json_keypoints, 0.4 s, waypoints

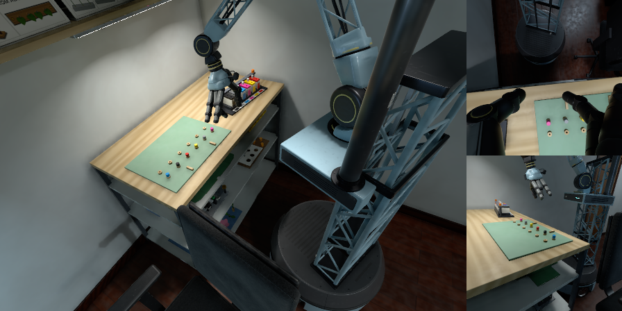R 518 181 1004, -32 -7 -94, -22 98 0, 71, tips 0 -48 176, 30 125 157, 0 46 178, -30 123 159. Base. Camera -237 684 1606, 60 -38 -70, -61 -79 -9
{"arm": {"points": [556.4, 189.6, 1117.9, 528.0, 136.4, 1004.6, 508.2, 224.9, 1004.3], "thumb": [0.0, -48.1, 175.9], "index": [30.3, 124.5, 157.2], "middle": [0.0, 45.9, 178.4], "ring": [-30.3, 122.6, 158.9]}, "base": [0.0, 0.0, 0.000]}

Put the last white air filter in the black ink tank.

{"arm": {"points": [445.0, 284.2, 1098.1, 397.8, 219.7, 997.8, 368.0, 305.4, 997.8], "thumb": [0.0, -48.7, 175.6], "index": [30.3, 124.9, 156.8], "middle": [0.0, 46.1, 178.3], "ring": [-30.3, 125.4, 156.4]}}
